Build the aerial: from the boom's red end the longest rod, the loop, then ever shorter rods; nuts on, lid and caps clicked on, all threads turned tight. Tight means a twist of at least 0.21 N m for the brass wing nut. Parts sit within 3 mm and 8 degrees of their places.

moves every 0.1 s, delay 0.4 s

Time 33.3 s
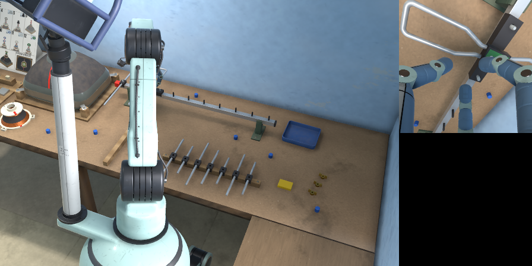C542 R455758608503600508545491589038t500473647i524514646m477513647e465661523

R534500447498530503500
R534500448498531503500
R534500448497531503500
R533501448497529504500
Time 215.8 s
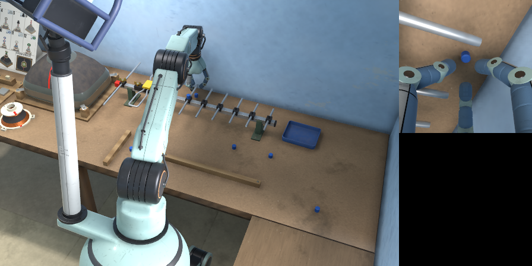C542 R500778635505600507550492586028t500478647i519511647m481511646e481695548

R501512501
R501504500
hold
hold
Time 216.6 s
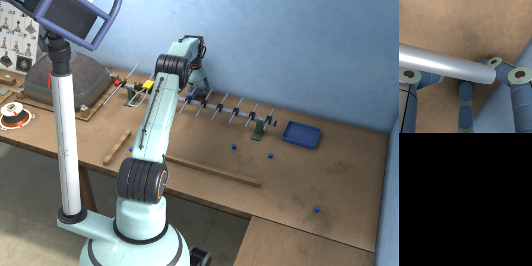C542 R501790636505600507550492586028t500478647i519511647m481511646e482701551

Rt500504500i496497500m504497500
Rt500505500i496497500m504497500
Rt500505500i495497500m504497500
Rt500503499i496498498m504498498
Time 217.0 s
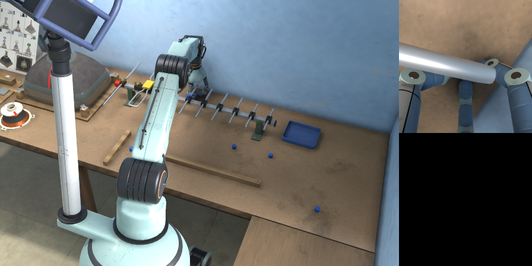C542 R501790636505600507550492586017t500485647i515509647m485509646e482701551

Rt500506496i490495494m509495494
Rt500510494i486492491m514492491
R500498500t500510494
R499488499
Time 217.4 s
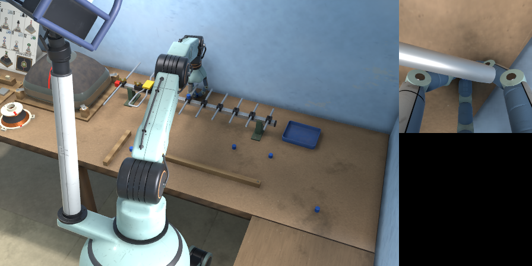C542 R501790636505600507550492586012t500488647i513507648m487508648e482700551

R498476499
R498465498
R498458497
R498455496
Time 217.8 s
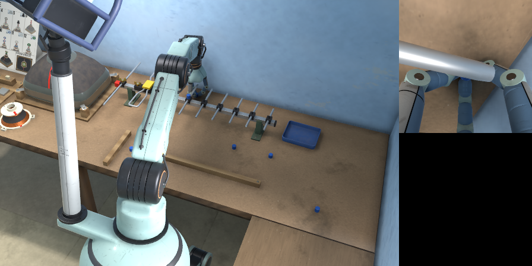C542 R501789636505600507550492586010t500488646i512506646m487507646e482700551

R498457494
R503467481
R508479466500499500500
R512489454
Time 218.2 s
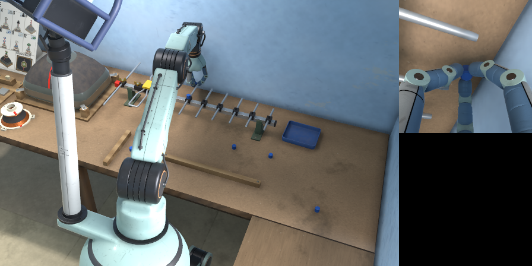C542 R500773635505600507550492586010t500488646i512506646m487507646e481693548

R514497449500499500500
R515501448499499500500
R513504453499499500500
R509509467
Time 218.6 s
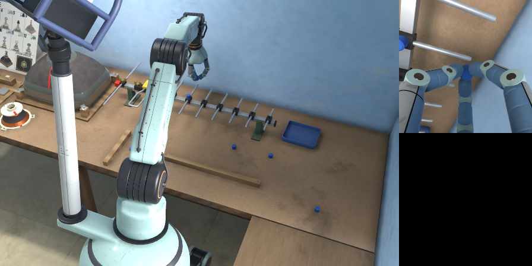C542 R502760625505600507549491587010t500488646i512506646m487507646e481679539

R505512481m514494493
R502509492
R501503498
hold
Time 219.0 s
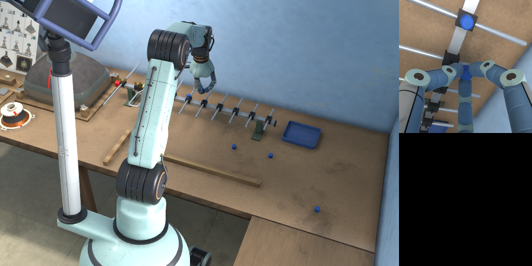C542 R508761603505600508548491587010t500488646i512506646m487507646e482663523

hold
hold
R499500499i486494492
R498501498
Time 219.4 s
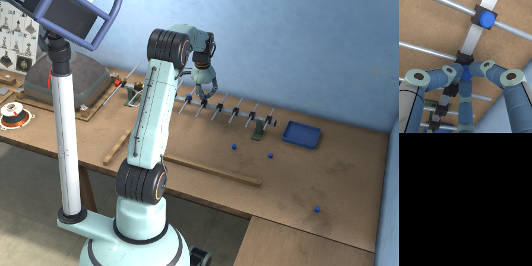C542 R509764600505600507548491587010t500488646i512506646m488507646e483661521

R498503498
R499505499
R500506500
R500506500
R500504500
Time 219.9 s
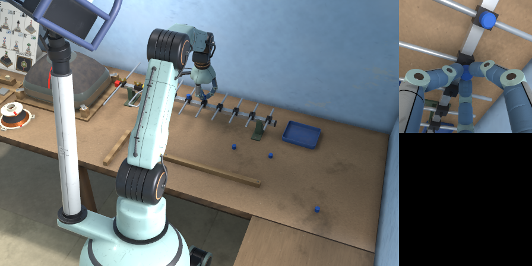C542 R508764600505600507548491587010t500488646i512507646m488507646e483661521

R500502500
hold
hold
Rt500506497i489495494m511495494
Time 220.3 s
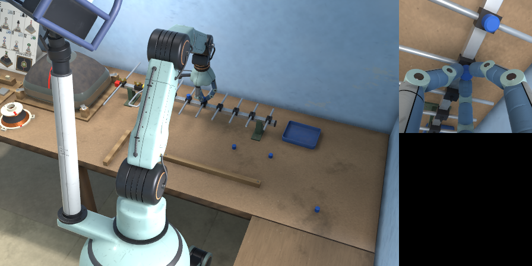C542 R508766600505600507548491587010t500489646i512507646m488507646e483662522

Rt500502499i496498498m504498498
R500499500t500499500i501500500m499500500
Rt500497500i502501500m498501500
Rt500495500i504502500m496502500
Rt500491500i506504500m494504500
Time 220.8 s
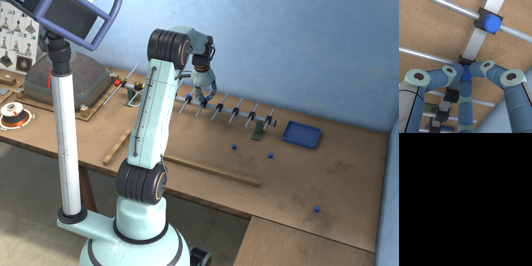C542 R508767600505600507548491587010t500489646i512507646m488507646e483662522

Rt500493501i505503500m495503500
Rm497502500
hold
hold
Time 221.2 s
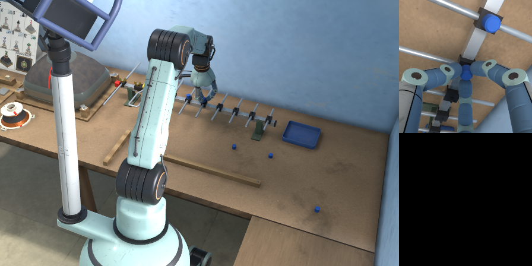C542 R508766600505600507548491587016t500485646i514508647m485508646e483662522

R500498500
R501490502498499501500
R502483504497499502500
R506489510496500503500
R510499516495500504500
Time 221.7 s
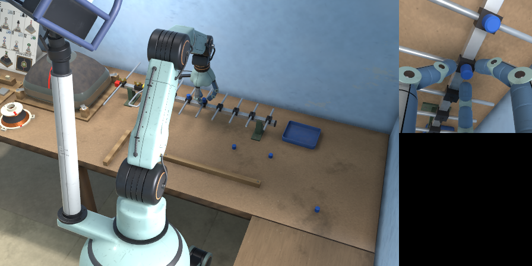C542 R508766600505600507548491587028t500478647i519511647m481511646e483662522

R508507514
R503511506
R500511500
R500512499t500499500
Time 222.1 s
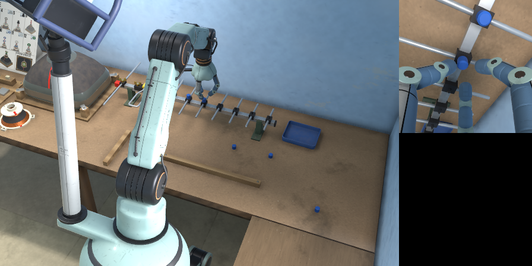C542 R509761602502600503547496588028t500478647i519511647m481511646e484664524

hold
R501510501t500495502
Rt500494503
Rt500494504
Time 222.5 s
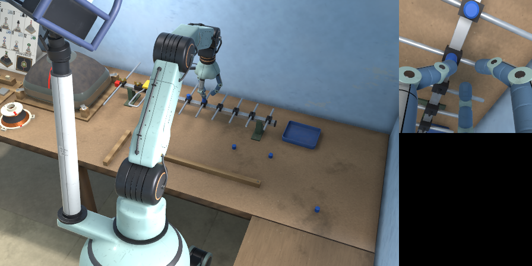C542 R511764605500600500547500588027t500480646i519511647m481511646e486669528

R500510501t500493504
R500512501t500493505
R500515501t500492505
hold
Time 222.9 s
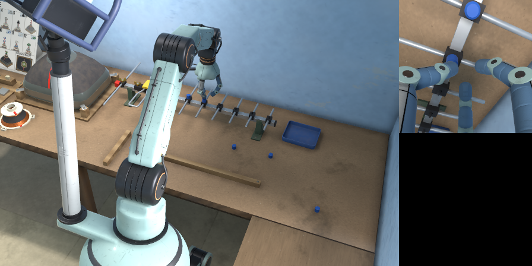C542 R511765605500600500547500588026t500481644i519511647m481511646e486669529

R501515501t500491505
Rt500490505
Rt500489506
R501514501
R501506501t500488506
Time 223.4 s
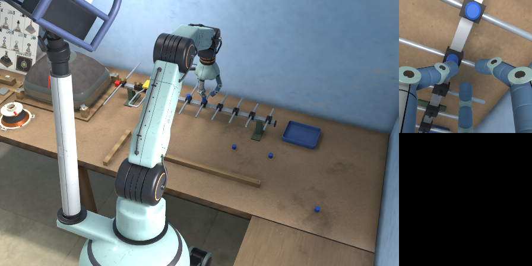C542 R511765605500600500547501588026t500481645i519511647m481511646e486669529

R500495500
R496484497501498499500t500489504
R490475492501494499500t500496501
R475480481501488500500t500506497
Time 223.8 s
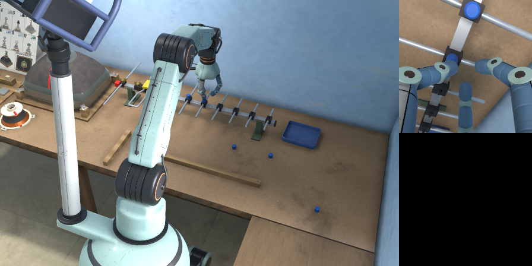C542 R512764605499600499547501588027t500480647i519511647m481511646e486669529

R460490471500482500500t500508496
R453496466500477500500t500507497
R451498464500474500500
R450500464500472500500
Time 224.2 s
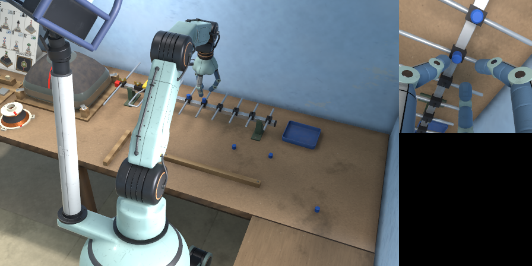C542 R506757601500600500538500592033t500471650i519511647m481511646e483663522

R451500464499470500500
R451500464499469500500
R451500464499468501500
R450501464499468501500
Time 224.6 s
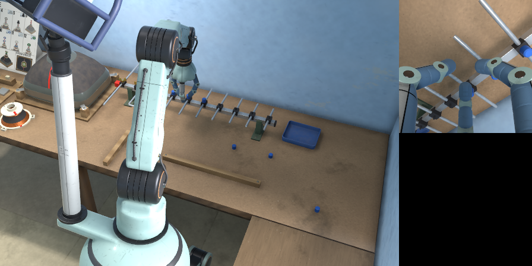C542 R487755587501600501506499600029t500478647i519511647m481511646e476654512

R451502464499468501500
R453510466499470501500
R455520468499472501500
R465533476500476500500
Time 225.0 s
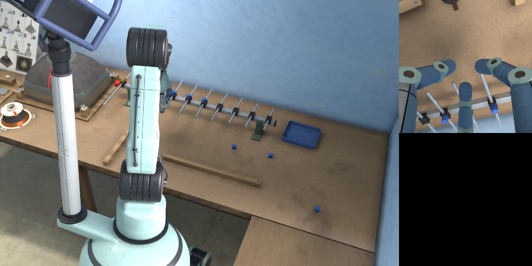C542 R466755571501600501459500591028t500478647i519511647m481511646e471647498

R476544483500479500500
R486542491499485501500
R494532497499491501500
R498518499500495501500
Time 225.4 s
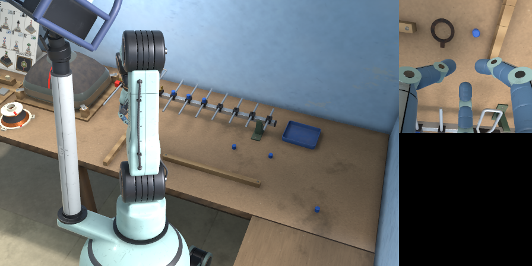C542 R446761557501600500424500565028t500478647i519511647m481511646e469644492

hold
hold
hold
R501513502
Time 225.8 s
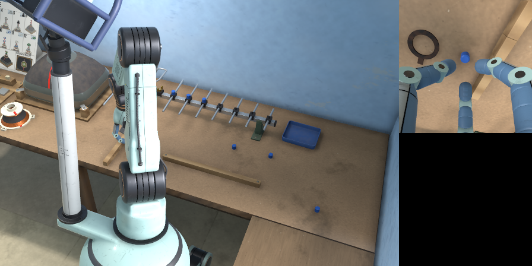C542 R440778553500600499412501548028t500478647i519511647m481511646e465648502

R501525504
R501527504
R500521502
R500512500
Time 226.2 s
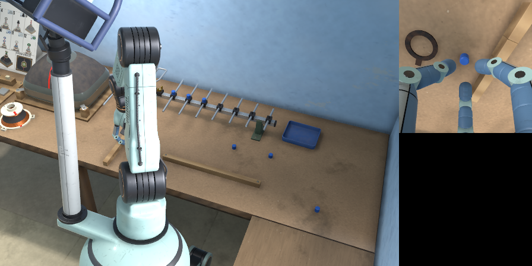C542 R440779553500600500412500547028t500478647i519511647m481511646e465648502

hold
hold
hold
Rt500506500i496497500m504498500
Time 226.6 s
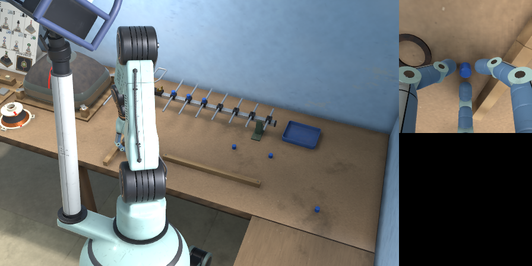C542 R440789554500600500412500547028t500478647i519511647m481511646e462653511

hold
Rt500506500i496497500m504498500
Rt500506500i495498500m504497500
Rt500506500i495498500m504497500
Rt500506500i495498500m504497500
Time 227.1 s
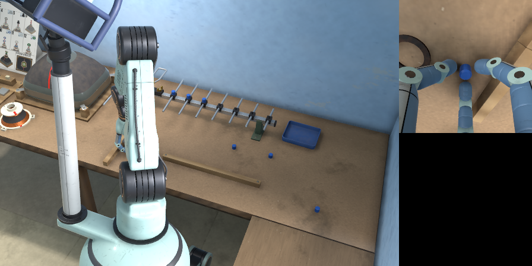C542 R441789554500600500412500547022t500482647i517509647m483510647e462653512

Rt500501500i499499500m505498500
Rt500505497i495496497m505497497
Rt500509495i489493494m510494494
Ri489493493
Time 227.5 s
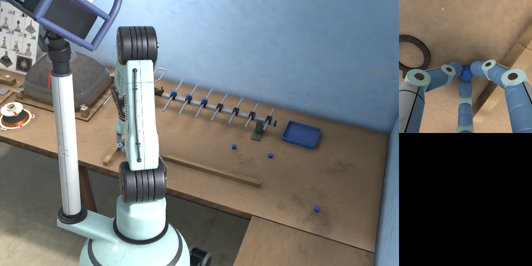C542 R441789554500600500412500547013t500487647i513508647m486508647e462653512

R500494500
R500483500i490494494m509495495
R501470500500502500500
R502459500500506500500
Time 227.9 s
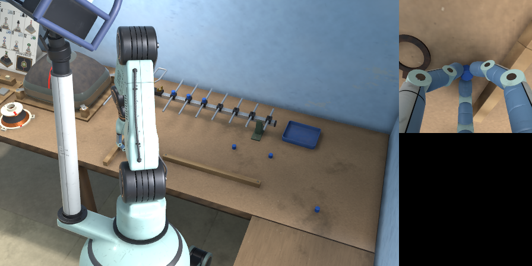C542 R441789554500600500412500547011t500489647i512507647m487507646e462653512

R508451503500509500500
R518448508500512500500t500510495i489493494m512494494
R531456515499515500500i487492493m513494493
R544469522499517500500t500511494i487492492m514493492
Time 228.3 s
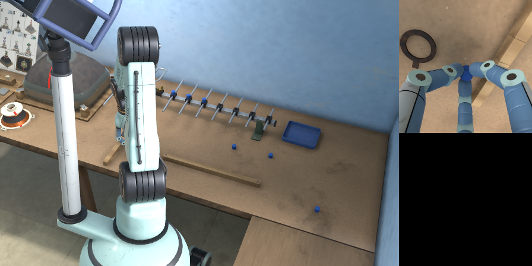C542 R441777554500600500414500551011t500489647i512507646m487507646e465648502

R552484526500518499500
R557494527500519499500
R558499528500520499500
R557501528500520499500
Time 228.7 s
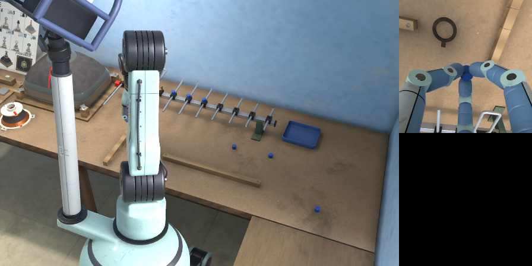C542 R454758560499600500427499569010t500489647i512507646m487507646e470644491

R558501528500520499500
R557501528500520499500
R558501528500519499500
R558502528501517499500
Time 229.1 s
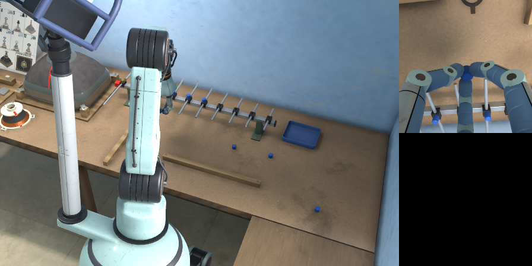C542 R479756572499600500451500587010t500489646i512507646m487507646e473647499

R557504527501515499500
R555507527500514499500
R545513522500511499500
R529519514500506499500
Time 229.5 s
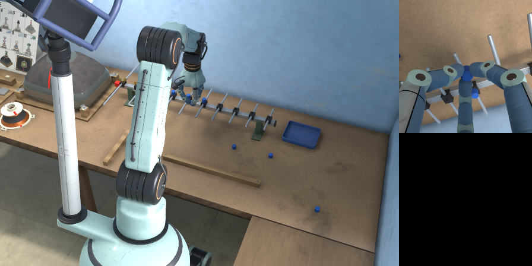C542 R504756585499600500477500597010t500489646i512507646m487507646e480654511

R513517507501503499500
R504509503
R501502500
hold
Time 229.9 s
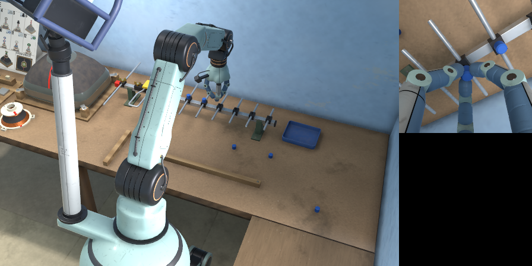C542 R522760593499600499492501600010t500489646i512507646m487507646e488662520

hold
R500501499
R500503498
R500504498
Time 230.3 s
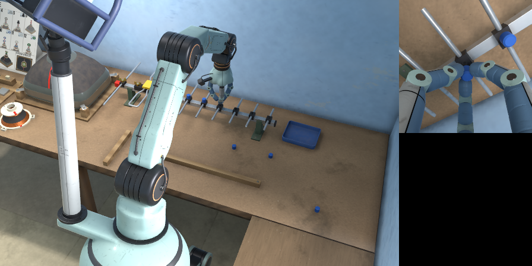C542 R524763594500600500494500600010t500489646i512507646m487507646e490665522

R500505499
R500506499
R500506500
R500506500
hold
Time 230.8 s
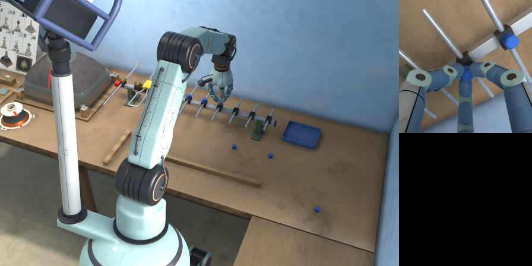C542 R524765594500600500494500600010t500489646i512507646m487507646e490665522

hold
hold
Rt500505498i492496496m508496496
Rt500501500i499500500m501500500
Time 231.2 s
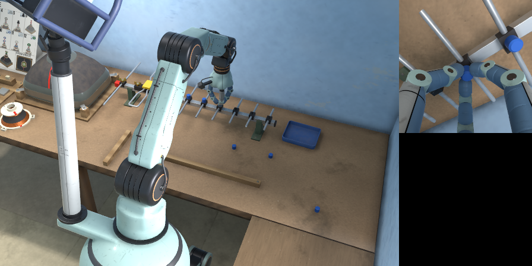C542 R524767594500600500494500600010t500489646i512507646m487507646e490665523

Rt500498500i502501500m498501500
Rt500496500i503502500m497502500
Rt500490499i507503499m493504499
Ri507504500m493504500
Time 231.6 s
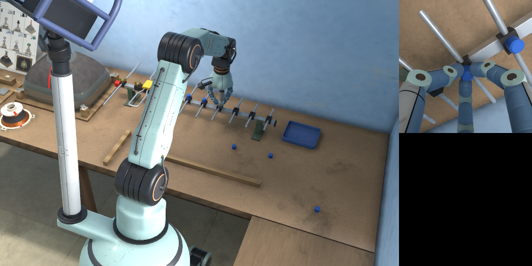C542 R524767593500600500494500600011t500489647i512507646m487507646e490665523

Rt500494500i504502500m497502500
hold
hold
R500499500
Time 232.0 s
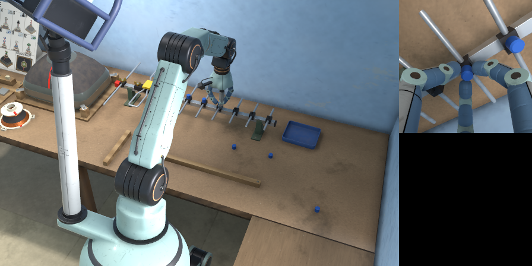C542 R524767593500600500494500600025t500480646i518511646m482511646e490665523

R500494500
R500486500
R499485505
R499491514
R500498518
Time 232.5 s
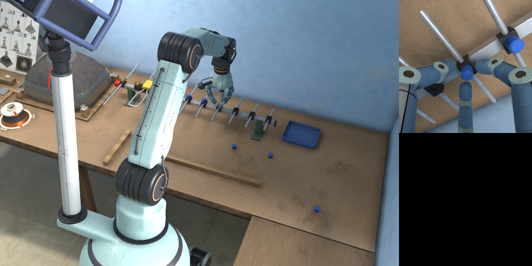C542 R524767593500600500494500600028t500478647i519511646m481511646e490665523

R500506512
R500510505
R500511501
R500511501
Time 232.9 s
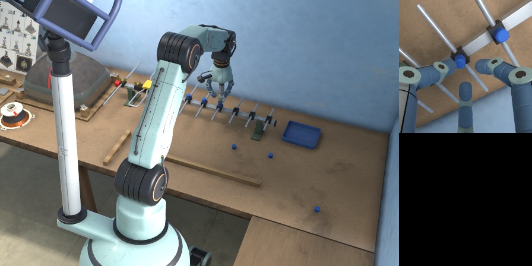C542 R524762598500600500494500600028t500478647i519511646m481511646e490667525

R500515501
R500517502t500497502
hold
R500515503t500495504
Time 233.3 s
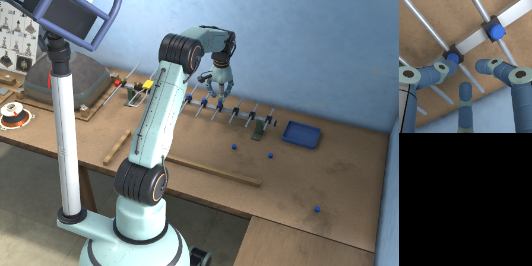C542 R524764599500600500494500600027t500480645i519511646m481511646e491668526

hold
Rt500494505
R500511503
R500501502t500493505
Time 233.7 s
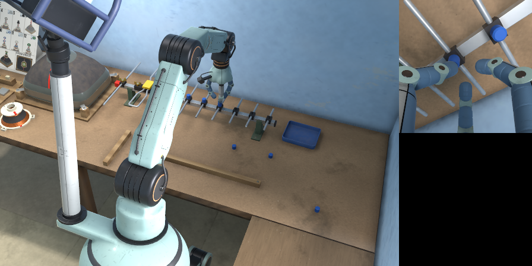C542 R524765599500600499494501600027t500481644i519511646m481511646e491669527

R501493499t500493505
R502484493501498500500
R505481481501495500500t500499500
R511489465501491500500t500504497
R516496452500487500500
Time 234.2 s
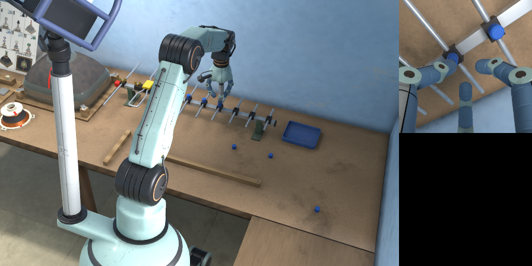C542 R524764599500600499494501600029t500477648i519511646m481511646e491669526

R517499447500484500500t500503498
R516505448500483500500
R516513450500483500500
R514524457499484500500
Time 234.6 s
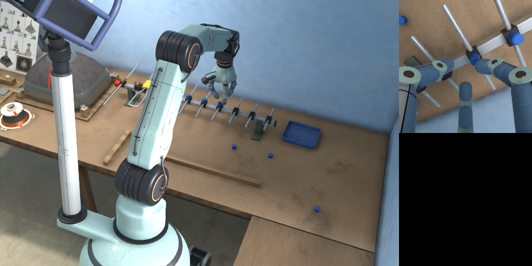C542 R529758585500600500481500598029t500477647i519511646m481511646e489660516

R510536467499485499500
R506540479499488499500
R503532491499493500500
R501521497500496500500
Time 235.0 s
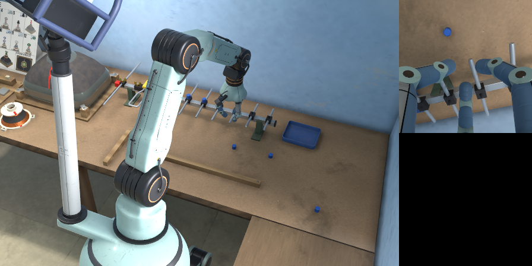C542 R535762566500600501459499591028t500478647i519511646m481511646e489654507

R500509499
hold
hold
R501513500
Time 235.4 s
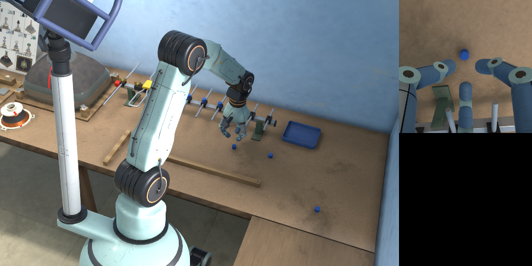C542 R537778558500600500445500584028t500478647i519511646m481511646e493657509

R501525500
R500527500
R500522499
R500512499
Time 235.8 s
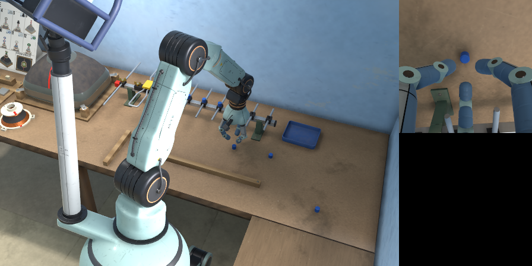C542 R537780557500600500445500584028t500478647i519511646m481511646e494658510

hold
hold
hold
Rt500505500i496498500m504498500
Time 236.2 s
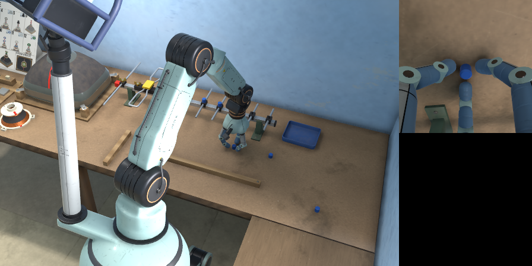C542 R537790557500600500445500584028t500478647i519511646m481511646e498662514

hold
Rt500505500i496497500m504498500
Rt500505500i496497500m504497500
Rt500505500i496497500m504497500
Rt500505500i496498500m504497500
Rt500505500i495498500m504498500
